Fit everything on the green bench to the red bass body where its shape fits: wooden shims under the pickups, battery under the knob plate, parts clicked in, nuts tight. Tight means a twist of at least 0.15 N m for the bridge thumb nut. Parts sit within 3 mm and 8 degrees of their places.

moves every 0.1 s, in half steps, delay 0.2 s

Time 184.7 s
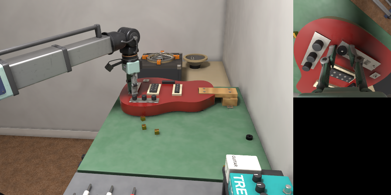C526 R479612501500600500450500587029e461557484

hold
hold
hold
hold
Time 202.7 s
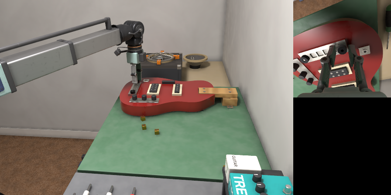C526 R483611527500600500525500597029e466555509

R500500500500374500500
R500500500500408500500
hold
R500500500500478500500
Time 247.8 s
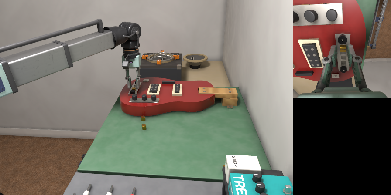C526 R480607504500600500401500513023e463551485

R528500359500474500500
R530510355498472499500
R530518355498470499500
R528530359498472499500
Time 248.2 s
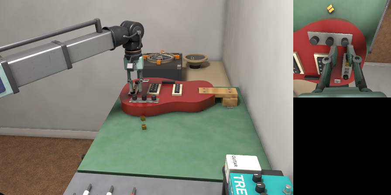C526 R485605483500600500400500500023e466551465

R527540367500472500500
R523550389500478500500
R517556417500484500500
R509552451
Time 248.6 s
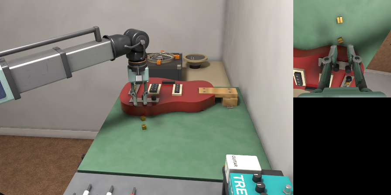C526 R489610461500600500401500484023e468556446

R505544476
R502530490
R501520498
R500512500
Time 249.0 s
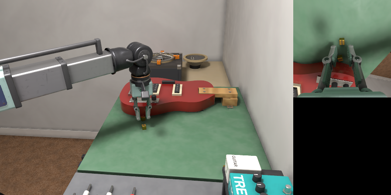C526 R491618453500600500402500479023e469562440

hold
hold
hold
R504490495
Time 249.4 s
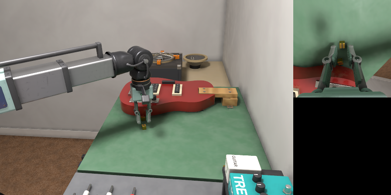C526 R491620452500600500402500479023e469563440

R512480488
R533470467500506500500
R554466446500512500503
R575468425500520500500
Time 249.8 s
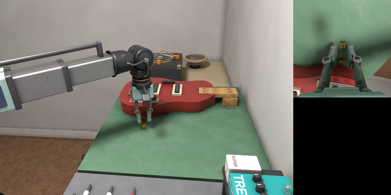C526 R493617451500600500402500480023e471561439

R591472410500526500500
R599476403500532500500
R603482398498532499500
R603486398498534499500
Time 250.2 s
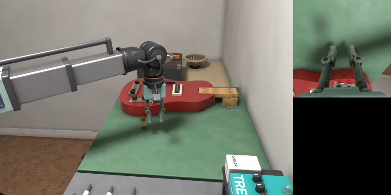C526 R506613438500600500400500492026e483557428

R601490397498532499500
R603494398500534500500
R604498396500532500500
R604502396500534500500
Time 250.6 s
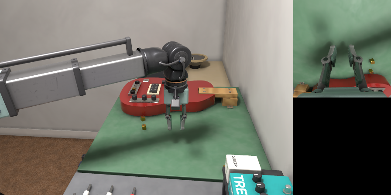C526 R522611422500600500401500511026e498555415

R604506396498532499500
R600512399499532497500
R595518405499528497500
R579526420500522500500
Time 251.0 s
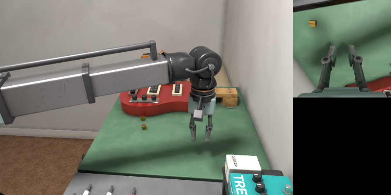C526 R539611405500600500404500529026e514556401

R560532438500514500500
R537534462500508500500
R518532480
R508526493
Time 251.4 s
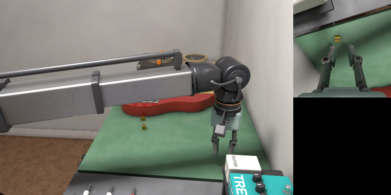C526 R550616394500600500408500538026e525560391

R503518499
R500510500
hold
hold
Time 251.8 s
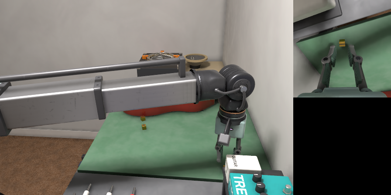C526 R551619393500600500408500539026e526563390

hold
R500510500500496500500
R500522500500494500500
R500530500
R500530500
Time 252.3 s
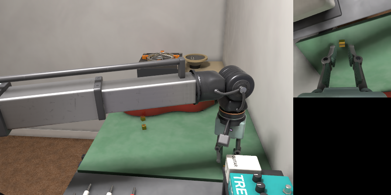C526 R550620393500600500407500538026e526564390

R500524500
R500518500
hold
hold
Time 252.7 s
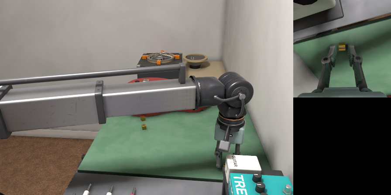C526 R550625393500600500407500536026e526568390

R500502500
R500500500500500500474
hold
R500500500
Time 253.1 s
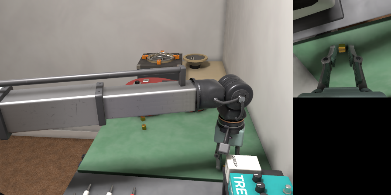C526 R550626393500600500407500536026e526568390

hold
R500494500
R500482500
R495464511
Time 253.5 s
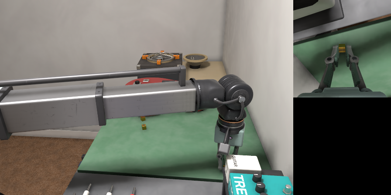C526 R550626393500600500407500536014e526568390

R482446529
R467436557500498500500
R449436585500496500500
R438442604500494500500
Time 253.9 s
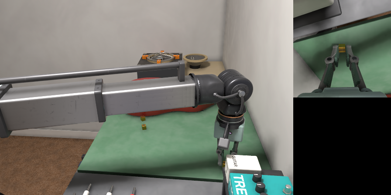C526 R549620395500600500407500536014e523562393

R432454616500494500500
R430460622500492500500
R426466625500492500500
R425470626500492500500
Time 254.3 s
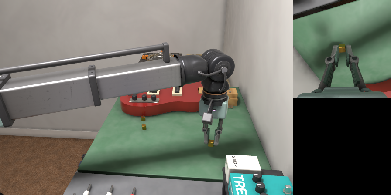C526 R540611412500600500406501533014e514555409

R425474626500492500500
R426476626
R426480626502492501500
R426482626502492501500
